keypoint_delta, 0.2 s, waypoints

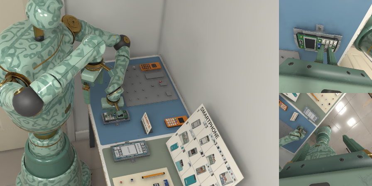R -105 955 998, -1 100 0, -31 0 -95, 110. L -52 1423 1319, -8 98 18, -98 -4 -22, 12. Base. Camera 1465, 5 69 72, 100 -7 0

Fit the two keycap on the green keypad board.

R499500501502500500502500500 L502500500497499498497500498 B500500500
